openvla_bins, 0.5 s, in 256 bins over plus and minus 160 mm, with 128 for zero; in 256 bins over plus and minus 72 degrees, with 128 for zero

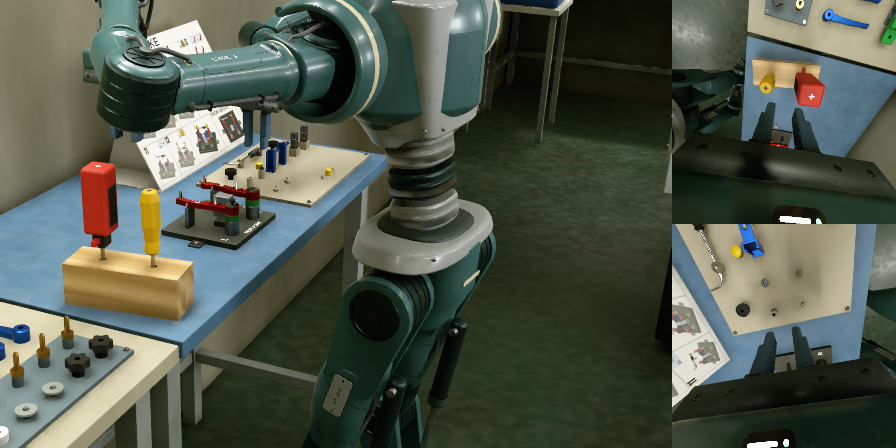R -161 -167 1999, -5 92 38, 93 18 -32, 23. L -311 -138 1471, -4 92 39, -93 -18 33, 25. Base. Camera 734, 4 -92 -39

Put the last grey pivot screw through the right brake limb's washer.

132 134 182 128 128 128 54 128 128 128 128 128 128 58 128 128 128
